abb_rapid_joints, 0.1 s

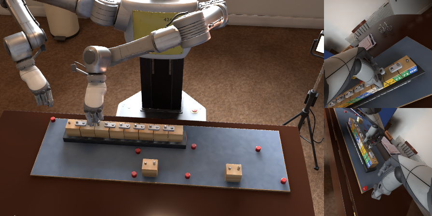R joints 106 111 -107 133 105 -40 -4, 495 -393 115, 3 3 -100, 76 64 4, 15, tips 16 28 122, 18 73 124, 7 47 80, -11 44 71. L joints 118 15 -97 103 73 -76 120, 563 -202 103, 5 1 -100, -100 -5 -5, 5, tips 17 -35 122, 19 -64 124, 7 -49 68, -11 -47 60. Torso joints 502. Base. Camera 1442 102 1116, -69 -5 -72, -7 100 1
T_ROB_R: MoveAbsJ [106.3,111.4,-107.0,132.7,104.6,-40.0,-4.0], vmax, fine, tool0;
T_ROB_R: g_MoveTo 15.4;
T_ROB_R: Set_thumb [16.0,28.3,122.2];
T_ROB_R: Set_index [17.6,73.2,123.7];
T_ROB_R: Set_middle [7.0,46.5,79.5];
T_ROB_R: Set_ring [-10.6,43.5,71.3];
T_ROB_L: MoveAbsJ [118.1,14.6,-97.4,102.9,72.7,-75.5,120.4], vmax, fine, tool0;
T_ROB_L: g_MoveTo 5.4;
T_ROB_L: Set_thumb [17.1,-34.5,121.9];
T_ROB_L: Set_index [19.1,-63.7,123.6];
T_ROB_L: Set_middle [7.2,-48.5,67.7];
T_ROB_L: Set_ring [-10.7,-46.9,59.8];
Set_torso [502.3];
Set_base [0.0,0.0,0.0];

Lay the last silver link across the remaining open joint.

T_ROB_R: Set_thumb [15.9,27.5,122.1];
T_ROB_R: Set_index [17.7,72.9,123.9];
T_ROB_R: Set_middle [7.0,47.1,79.0];
T_ROB_R: Set_ring [-10.6,43.5,71.4];
T_ROB_L: MoveAbsJ [117.4,13.9,-98.0,102.7,72.2,-75.9,121.8], vmax, fine, tool0;
T_ROB_L: g_MoveTo 0.0;
T_ROB_L: Set_thumb [18.0,-41.4,120.0];
T_ROB_L: Set_index [20.1,-57.4,120.9];
T_ROB_L: Set_middle [7.3,-47.7,68.2];
T_ROB_L: Set_ring [-10.7,-47.0,59.8];
